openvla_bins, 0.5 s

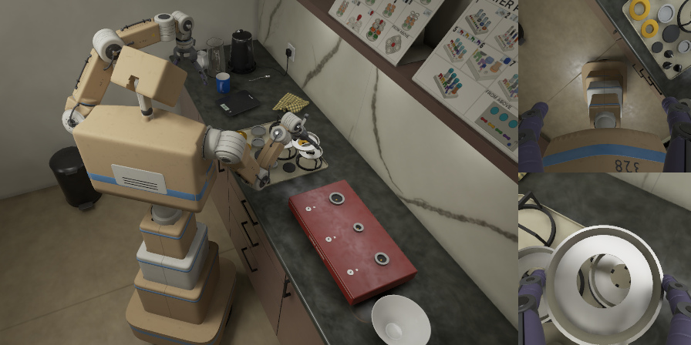R 211 -148 1829, 33 25 91, 78 46 -42, 126, tips 0 -74 146, 0 72 146. L -285 -375 1579, -3 70 71, 97 19 -14, 126, tips 0 75 146, 0 -74 147. Base. Camera 1333, 3 -70 -72

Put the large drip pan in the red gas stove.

160 192 68 126 161 161 232 128 128 128 128 128 128 128 128 128 128 128 128 255 128 128 128 128 128 128 128 128 128
